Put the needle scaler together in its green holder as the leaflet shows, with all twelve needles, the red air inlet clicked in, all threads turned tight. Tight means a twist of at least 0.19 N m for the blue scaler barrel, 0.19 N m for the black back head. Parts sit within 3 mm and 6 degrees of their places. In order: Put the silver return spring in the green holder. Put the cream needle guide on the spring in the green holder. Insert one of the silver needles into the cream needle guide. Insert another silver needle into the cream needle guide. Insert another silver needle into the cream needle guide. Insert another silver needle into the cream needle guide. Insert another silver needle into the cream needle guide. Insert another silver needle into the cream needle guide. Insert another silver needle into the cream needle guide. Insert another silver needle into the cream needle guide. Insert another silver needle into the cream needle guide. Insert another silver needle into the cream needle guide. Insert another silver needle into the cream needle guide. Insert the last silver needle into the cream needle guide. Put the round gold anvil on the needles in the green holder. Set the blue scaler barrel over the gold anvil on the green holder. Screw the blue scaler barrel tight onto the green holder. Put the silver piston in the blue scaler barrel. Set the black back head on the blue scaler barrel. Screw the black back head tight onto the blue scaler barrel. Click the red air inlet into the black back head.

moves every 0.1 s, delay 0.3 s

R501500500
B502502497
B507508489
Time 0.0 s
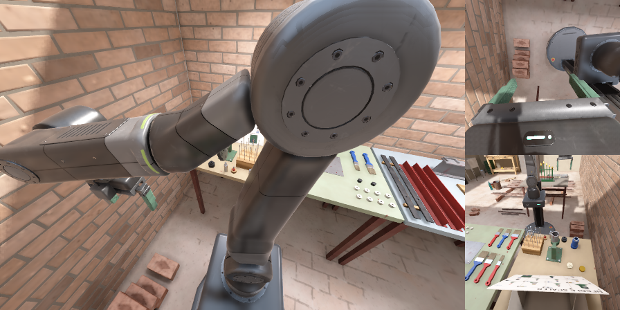C541 R430598305500600500598500481110e515511282

B515516479
R499500503 B522524469
B529531460
B535536452
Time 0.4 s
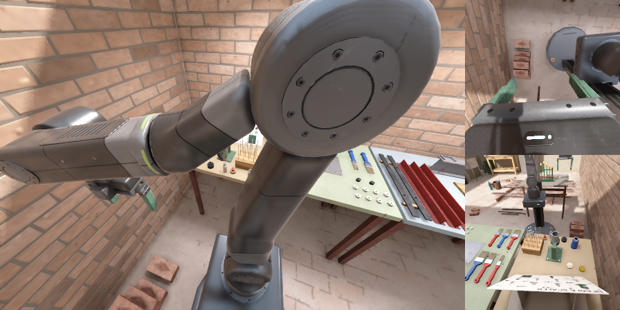C541 R430598305500600500598501481110e515511282

B540540445
B543543440
B545546437
B547547435
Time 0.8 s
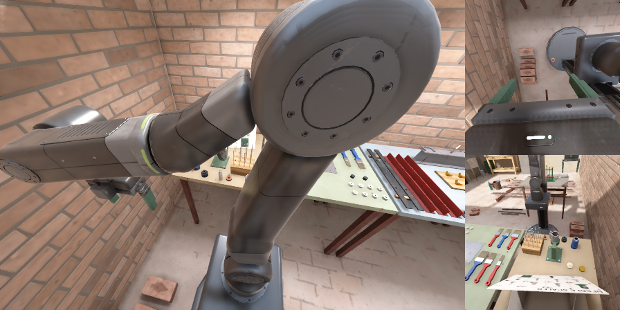C541 R430598306500600500598500481110e517511280

B547546436
B545545438
B542542442
B538538447
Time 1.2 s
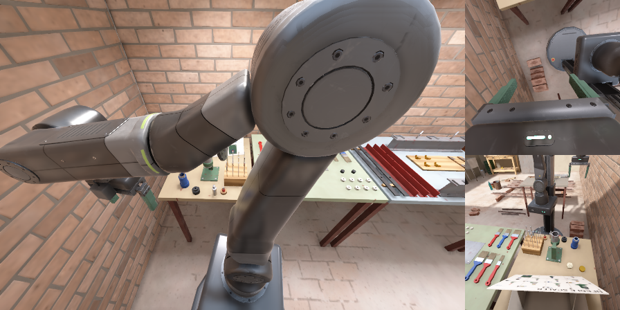C541 R430598305500600500598500481110e517511279

B533533454
B526528462
B519521472
B512514482
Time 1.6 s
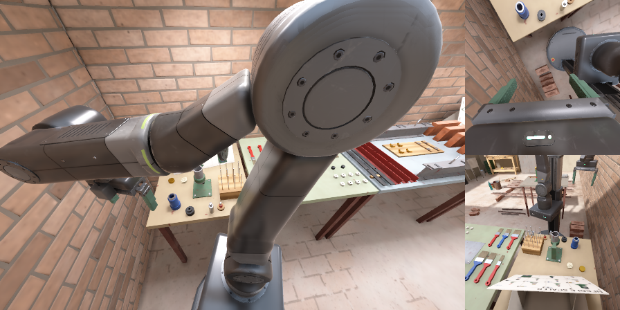C541 R430598305500600500598500481110e517511279

B505506492
hold
hold
R500504512500498500460 B500500500
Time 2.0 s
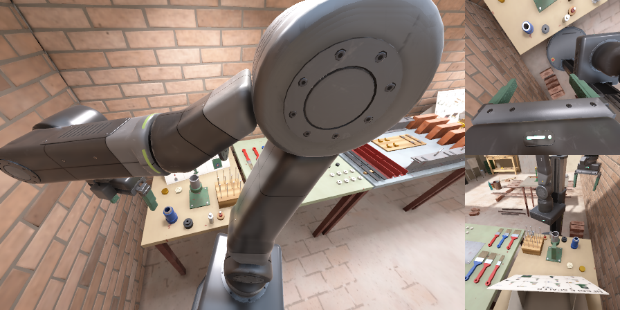C542 R430598305500600500598500481110e516511281

R499509527500495500460
R499512538500493500460
R500514544500491500464
R500515547500491500500
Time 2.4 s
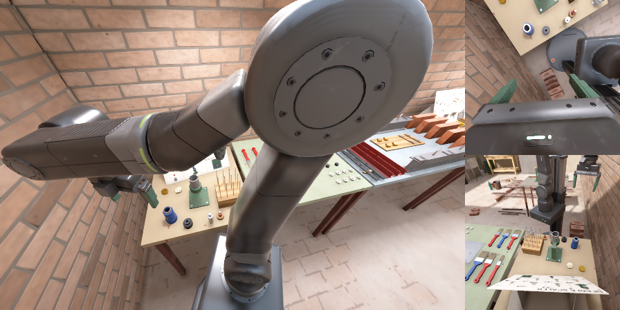C541 R430599309500600500599500484106e514511282

R500515547500491500500
R500515547501491500500
R500515548501490500500
R500515547501490500500
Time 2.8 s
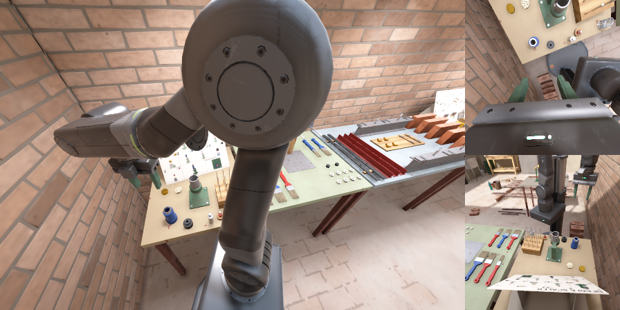C541 R430605328500600499600500496059e504511284

R500515547501491500500
R500515547501491500500
R500515547500491500500
R500514545500492500500
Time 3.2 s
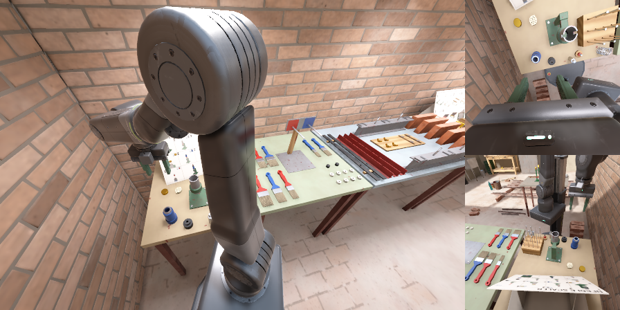C541 R429612348500600500599500511059e492512292

R500513541501494500500
R500509530
R501505518
R501502509
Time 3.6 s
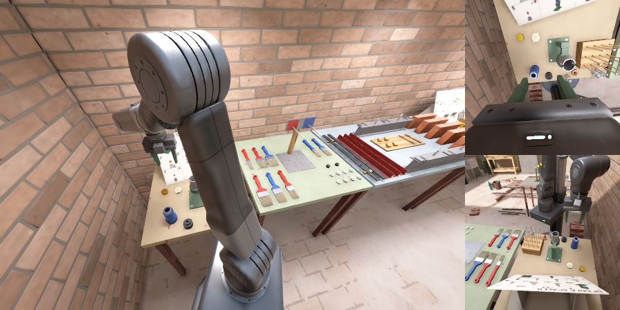C542 R429619368500600499597500524059e482517304

R501501503
hold
hold
hold
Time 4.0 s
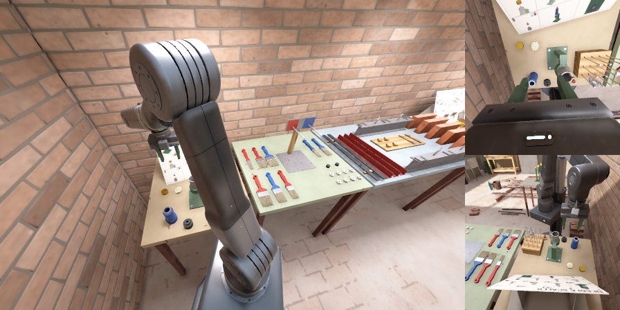C542 R429621376500600500597500525059e478519310

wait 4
R513498496500500500497
R527498492500500500497
R540503488
R548509485
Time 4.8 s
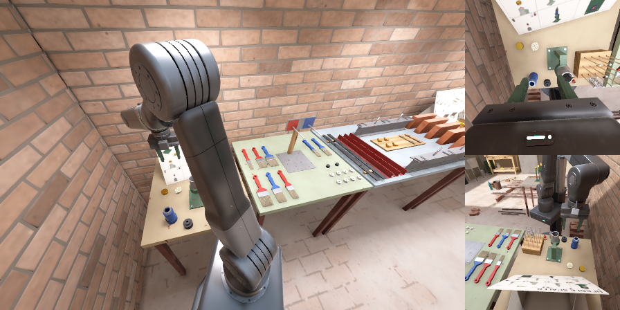C542 R429621376500600500597500525059e478519310

R551514484
R551516485
R551518485
R551519485500500500500
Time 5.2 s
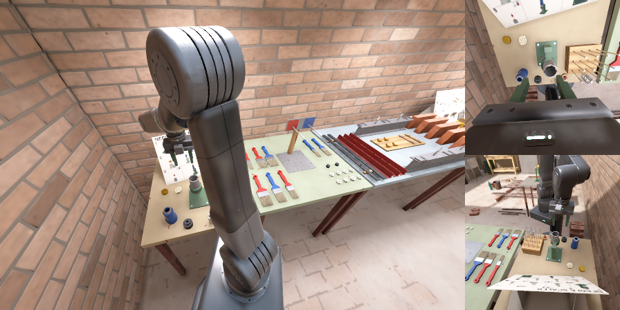C541 R447624371500600500597500525056e487516305

R550521485
R549522485
R548524485
R547525486
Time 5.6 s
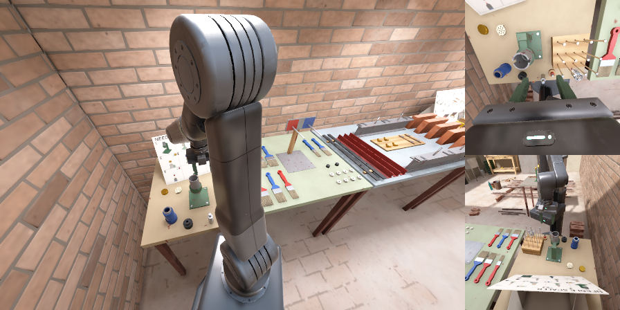C541 R469632364500600500597500525056e495513300

R546528486
R545530487
R542533488
R539536488
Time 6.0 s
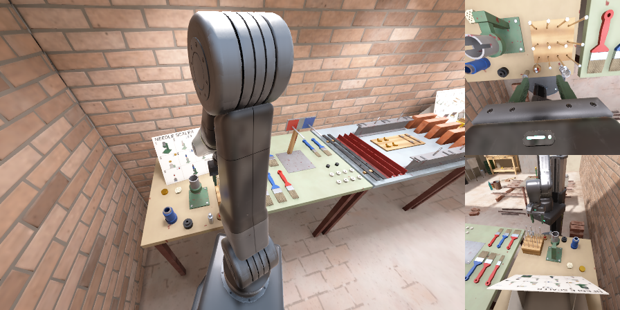C541 R490643358499600500597500525056e500513300

R534540490
R527541492
R516534495
R507523497500500500500
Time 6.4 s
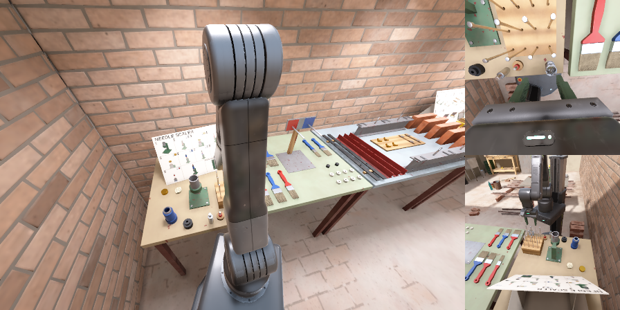C541 R508659353500600500597500525056e501515312

R502512499
R501505500
hold
hold
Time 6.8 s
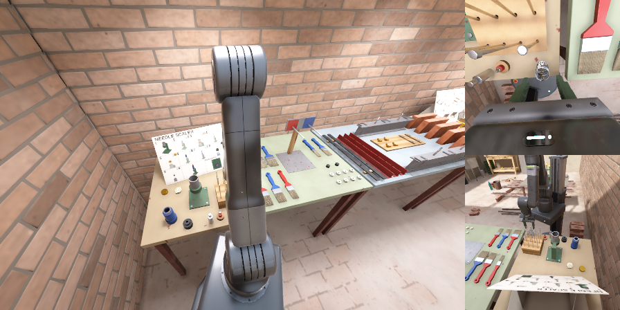C542 R514672351499600500597501525056e501523331

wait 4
R499500499
hold
hold
hold
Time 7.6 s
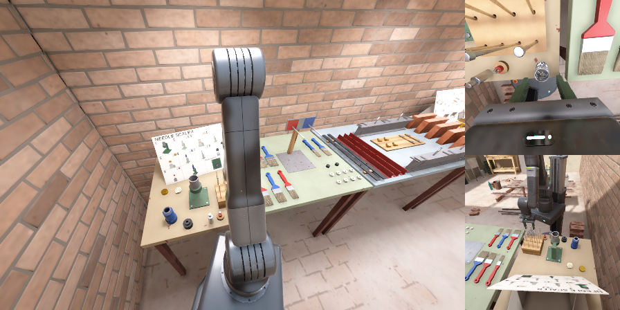C541 R514673351500600500597500525056e500524333

R500510499
R500519498
R500521499
R500516499
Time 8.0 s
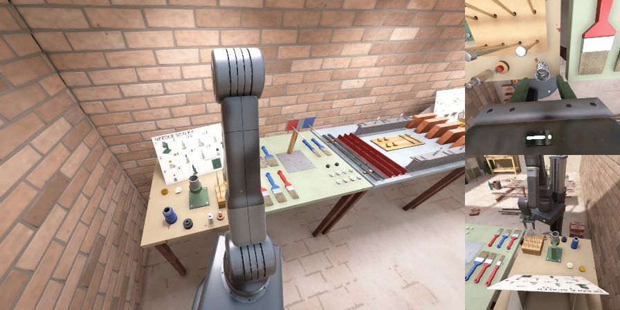C541 R513673351500600500597500525056e500524333

R500509499
hold
hold
R500499499500500500475
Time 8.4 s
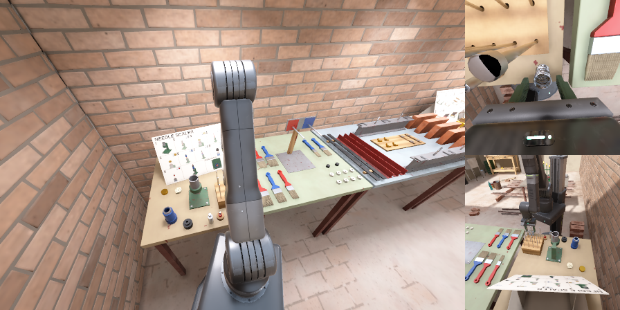C542 R513681350500600500597500525056e498531344

hold
hold
hold
hold
hold
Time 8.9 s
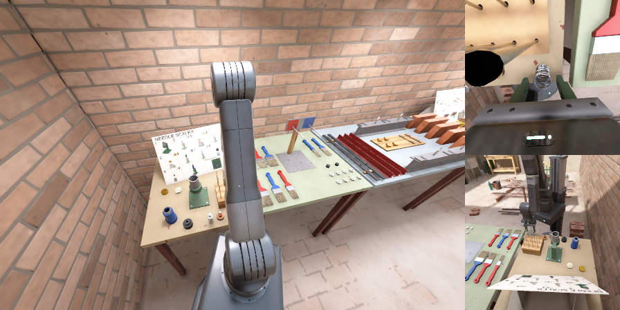C542 R513681350500600500597500525056e498532345

hold
R500500500500500500494
hold
hold
hold
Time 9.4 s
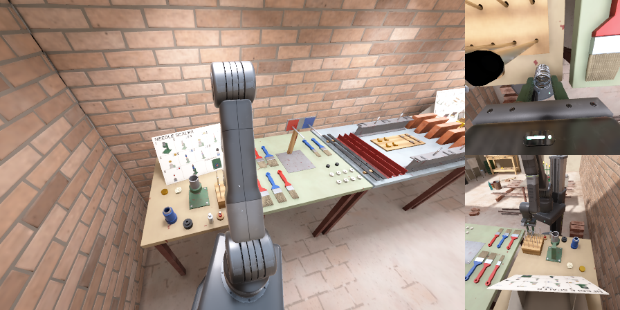C542 R513681350500600500597500525037e498532345

R500485499
R500468499
R501455499
R500449499
R497446500501500500500
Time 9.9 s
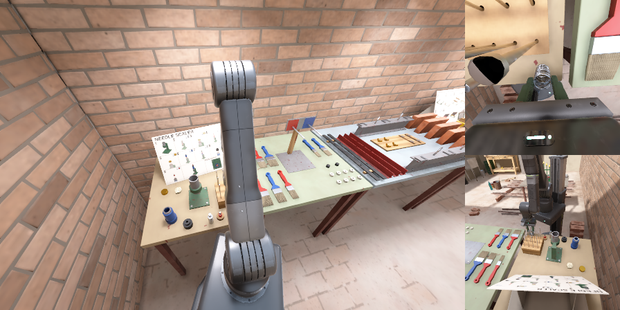C542 R513679350500600500597500525037e498530341

R492447502502500500500
R483450505503500501500
R475453507503500501500
R467458509503500501500
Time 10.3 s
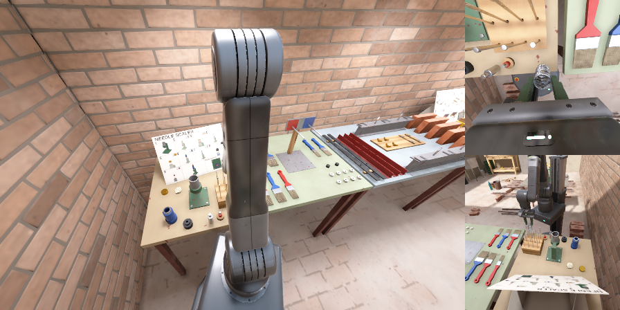C541 R513658351500600501597500525037e503515312

R461464511503500501500
R456470512503500502500
R453475513503500502500
R451481514503500501500
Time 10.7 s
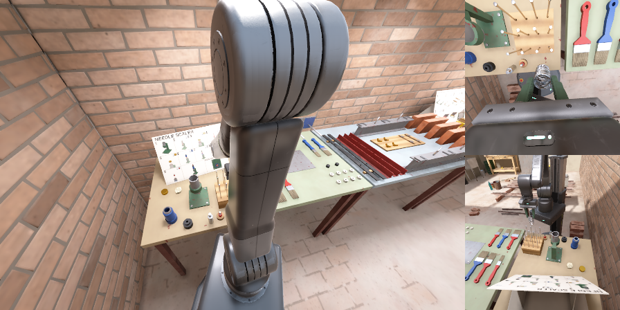C541 R502637354499600506597500525037e507511288

R449486514503500501500
R447492515502500502500
R447497515502500502500
R450504514503500501500
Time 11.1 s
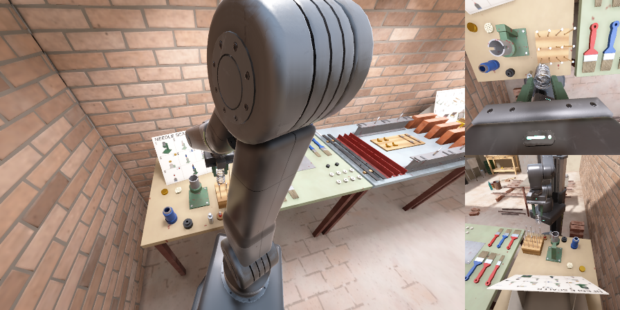C541 R482625359498599510597499524037e508511284

R456511512
R471515508
R486515504
R496510501
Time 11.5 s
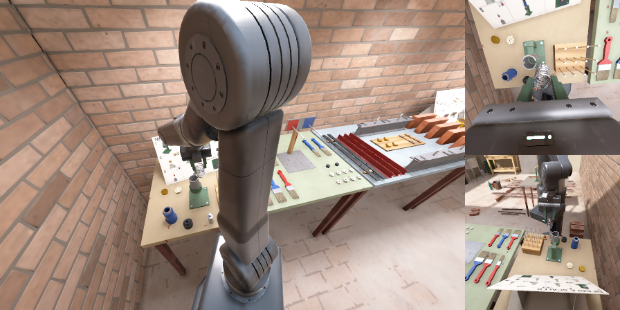C541 R460623365497599514597500524037e500512292

R500504500
R501501500500500501500
hold
hold
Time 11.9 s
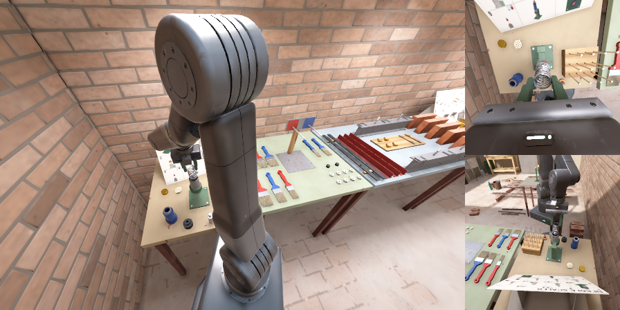C541 R452629367496599515597500524037e493513298

hold
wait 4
R501501500
R501503500
R501505499
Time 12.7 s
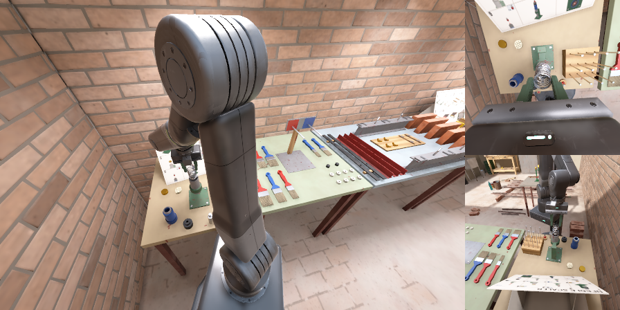C541 R451629367496599515597501524037e493513298

R501505499
R501503498
R502501498
R502501498
